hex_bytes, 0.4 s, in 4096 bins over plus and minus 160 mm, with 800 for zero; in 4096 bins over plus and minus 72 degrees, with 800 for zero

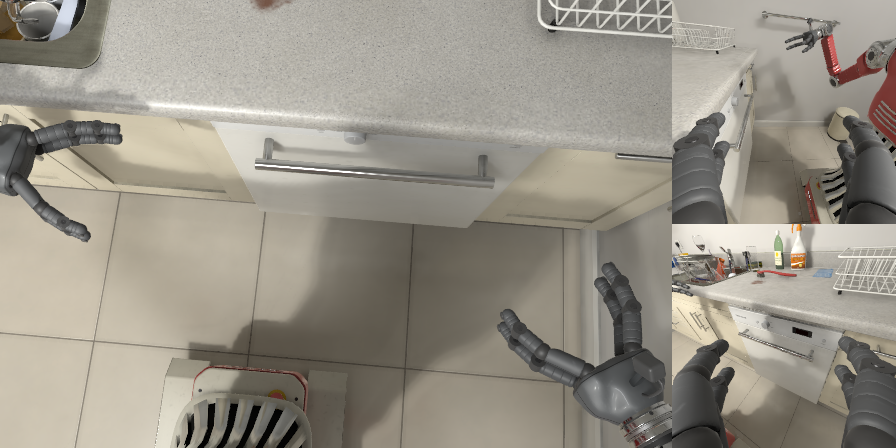R 271 708 65, -38 37 84, 92 3 40, 123, tips 18 -70 147, 18 70 147, -18 70 147, -18 -70 147. L -337 758 237, 94 27 -20, -19 -6 -98, 126, tips 18 74 147, 18 -74 147, -18 -74 147, -18 74 147. Camera 1694, 0 97 23, 100 0 0

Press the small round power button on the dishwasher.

73674CB907D58077B83E08008768038007518048007518048008AF804800800800800800800000800800800800800800800800800800800800
